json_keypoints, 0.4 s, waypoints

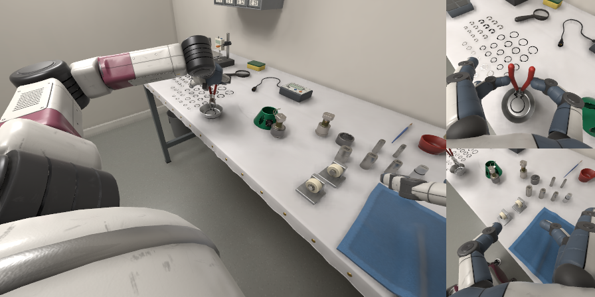R 548 28 181, 53 59 -62, 75 -67 0, 66, tips 0 -43 145, 23 100 131, 0 41 147, -23 100 131. L 596 626 119, 56 60 -58, 71 -70 -4, 32, tips 0 25 130, 23 -77 145, 0 -24 133, -23 -78 145. Camera 228 67 385, 45 60 -66, 80 -60 0
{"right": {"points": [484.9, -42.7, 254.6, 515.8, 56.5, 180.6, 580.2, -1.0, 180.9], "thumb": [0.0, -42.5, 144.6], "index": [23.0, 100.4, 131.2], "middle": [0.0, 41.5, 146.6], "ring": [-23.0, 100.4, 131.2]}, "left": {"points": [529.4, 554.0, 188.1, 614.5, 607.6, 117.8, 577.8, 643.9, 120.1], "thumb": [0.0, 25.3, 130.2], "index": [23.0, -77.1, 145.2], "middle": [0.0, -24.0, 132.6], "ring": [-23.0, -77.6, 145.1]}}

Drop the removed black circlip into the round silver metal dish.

{"right": {"points": [484.9, -42.9, 254.5, 515.7, 56.3, 180.5, 580.3, -1.3, 180.8], "thumb": [0.0, -43.0, 144.7], "index": [23.0, 102.7, 128.9], "middle": [0.0, 41.7, 146.7], "ring": [-23.0, 102.7, 128.9]}, "left": {"points": [529.0, 553.6, 185.3, 608.6, 612.6, 115.2, 583.0, 638.0, 116.8], "thumb": [0.0, 9.1, 121.1], "index": [23.0, -77.2, 145.2], "middle": [0.0, 1.9, 116.6]}}
